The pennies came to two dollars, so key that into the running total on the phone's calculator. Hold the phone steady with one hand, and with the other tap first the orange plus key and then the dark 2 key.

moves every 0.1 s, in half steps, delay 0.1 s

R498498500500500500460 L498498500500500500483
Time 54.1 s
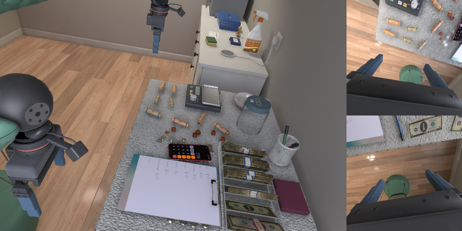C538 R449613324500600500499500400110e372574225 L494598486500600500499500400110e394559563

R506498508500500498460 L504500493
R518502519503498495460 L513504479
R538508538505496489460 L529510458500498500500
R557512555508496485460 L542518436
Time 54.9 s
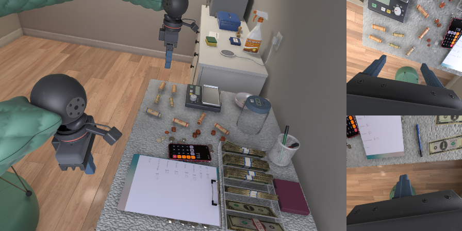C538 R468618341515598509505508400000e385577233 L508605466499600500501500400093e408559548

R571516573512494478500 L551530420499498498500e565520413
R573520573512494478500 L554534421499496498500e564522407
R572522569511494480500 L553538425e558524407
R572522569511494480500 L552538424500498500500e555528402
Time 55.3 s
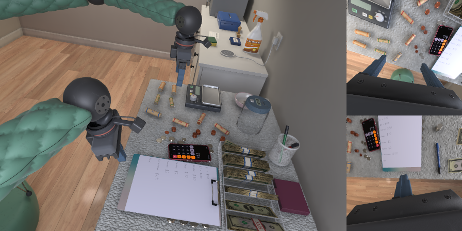C538 R484623357529594517511515402000e396581242 L521613449500600500503500400093e421561531

R569524570512496478500 L550540424e551530399
R567526570512496478500 L549544426500498498500
R568526568510494478500 L548546429
R568530568510494478500 L548550431500498498500
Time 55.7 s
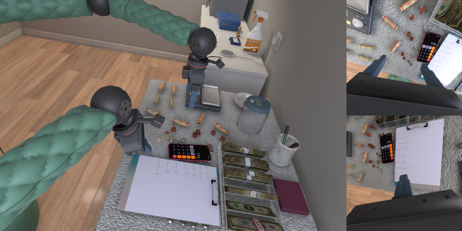C538 R500629371542587526517521404000e405587251 L532623432499600500504500400093e431566512

R568534568511494480500 L545554433
R568536568511494480500e540542557 L546558431499498498500e533546382
R565538563509494480500 L544562437499496498500e527546379
R561542562509496480500 L541564440
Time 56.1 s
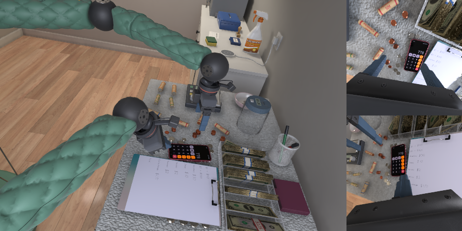C538 R516637386553578534525525406000e413594262 L543636416500600500506500400093e438573492

R551542554508498485500 L532560452
R541540545 L524552461
R528528529 L516536475
R516518520 L508522485
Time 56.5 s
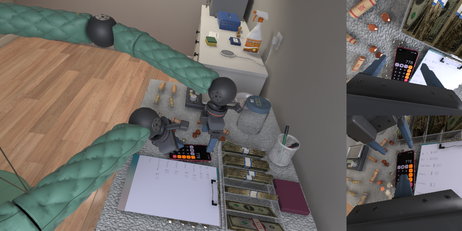C538 R527647396558572539528527408000e419602272 L551649406500600500507500400093e441582473

R506508510 L501510494
hold
hold
hold
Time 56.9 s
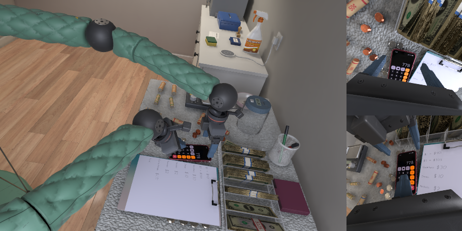C538 R528649398558572538528526408000e420604275 L552652404500600500507500400093e441584468

hold
hold
R497494503
hold
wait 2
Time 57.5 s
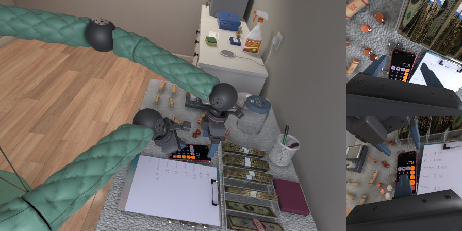C538 R528648398558572538528526408000e420603276 L552652404500600500507500400093e441584468

R495508503 L495510503
R495518505 L495524505
R495528505 L495538505
R497532503 L495542503
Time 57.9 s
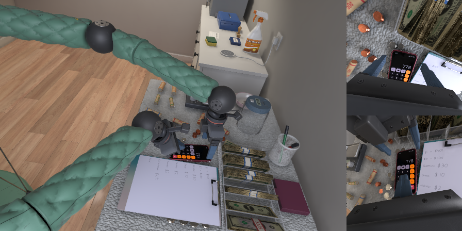C538 R528651399558572539528527408000e420605276 L552656405500600500507500400093e441586468

R498526501 L493532502
R498514501 L495516503500500500482
L497506503e501514453
Le501510453
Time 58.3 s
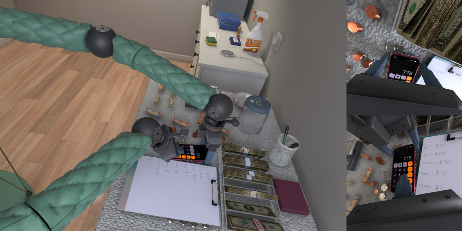C538 R527657399558572539528526408000e420608276 L551662405500600500507500400080e441590468

R498496501 L496498501
hold
L496498501500500500493
hold
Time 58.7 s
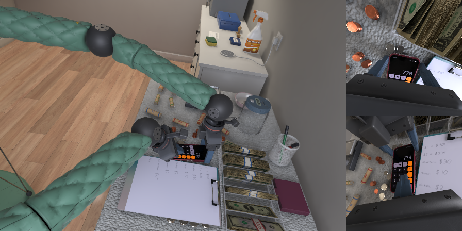C538 R527657399558572539528526408000e420608276 L551662405500600500507500400081e441589467

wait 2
R500514502498498500500
R500524500
R500504500
R499476504
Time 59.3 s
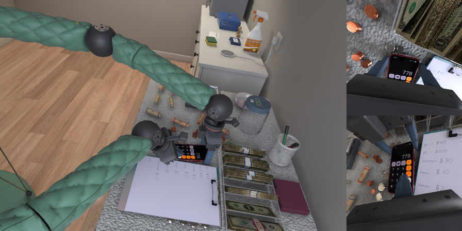C538 R528660399558572539529526408000e420609277 L551662404500600500507500400081e441589467

R496476526
R494482548
R495496544
R495502528 L497498503
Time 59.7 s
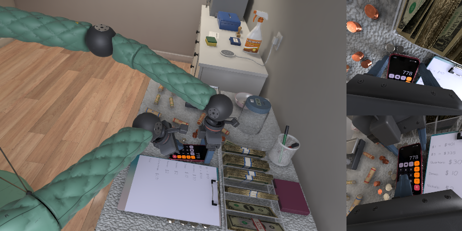C538 R527656405558572539529526408000e422608280 L551662405500600500507500400081e441589467

R495502511
L496498501
hold
hold
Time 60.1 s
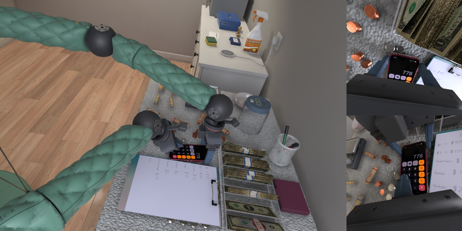C538 R527657407558572538529526408000e423608282 L551662404500600500507500400081e441589467

R499512504500502502500
R499522504
R497502503 L497498503
R498474501
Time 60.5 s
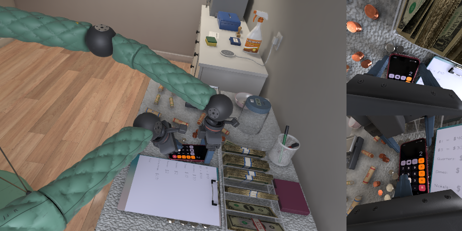C538 R527660407557573538528526408000e423610283 L551662405500600500507500400081e441589467

R498476501
hold
hold
hold
R498484501 L496498501500500500512
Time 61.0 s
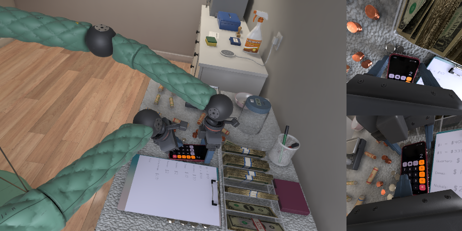C538 R527657407557573538528526408000e423608283 L551662405500600500507500400081e441589467

R496470499
R490454491
R483442484500500500540
R478436474500500500540
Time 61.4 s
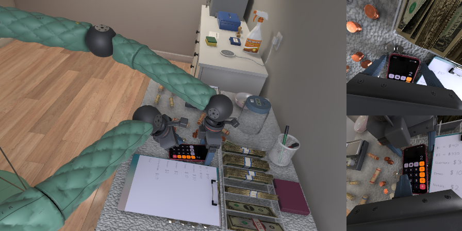C538 R526651406557573538528526408000e423605281 L551663405500600500507500400093e441589467

R471442468500500500540 L495492503
R468448461500500500540 L495480503
R467452459500500500540 L497466503
R465458457500500500540 L499444506
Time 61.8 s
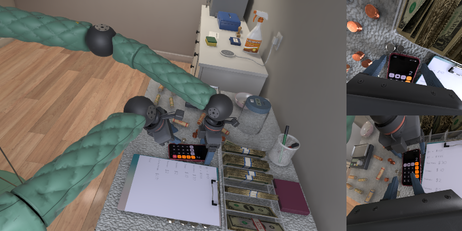C538 R521639399558572538528526408041e419599272 L551661405500600500507500400093e441588468

R463462456500500500540 L498426510500500500517
R468468463500500500529 L494418517
R472476471 L494418523
R482484481 L496438526e499480487
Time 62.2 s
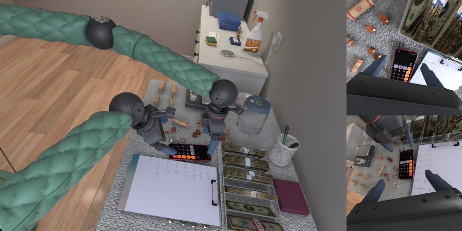C538 R513631389558572538528526408109e412595261 L551645407500600500507500400108e441580473

R488488489 L496458526
R495494495 L496476516
hold
hold
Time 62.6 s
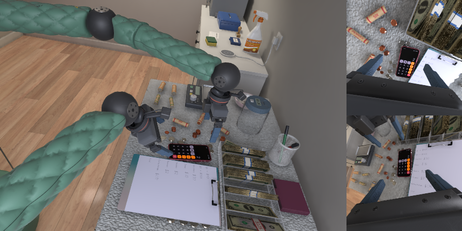C538 R511629386558572538528526408109e411595259 L551638411500600500507500400110e440576475

hold
hold
hold
R497496503 L495496505
R497496503 L494494507
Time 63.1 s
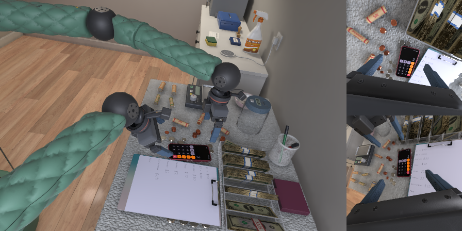C538 R511629386558572538528526408109e411594259 L551638411500600500507500400110e440576475

hold
R497496503
L496496501
R498496501
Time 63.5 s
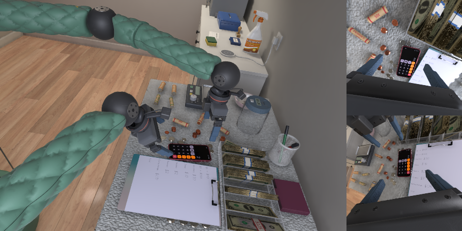C538 R511629386558572538528526408109e411594259 L550637411500600500507500400110e440576476

hold
hold
hold
hold
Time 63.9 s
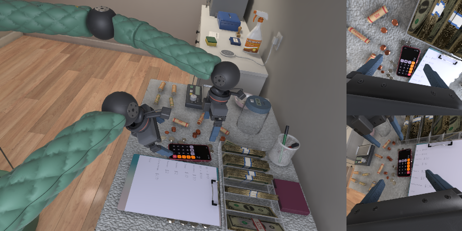C538 R511629386558572538528526408109e411594259 L550637411500600500507500400110e440576476

hold
hold
hold
hold
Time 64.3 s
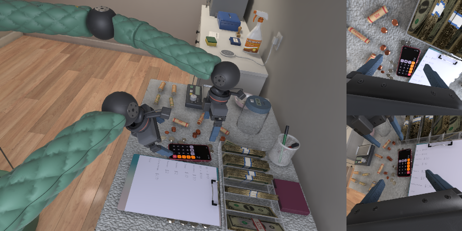C538 R511629386558572538528526408109e411594259 L550637411500600500507500400110e440576476

done
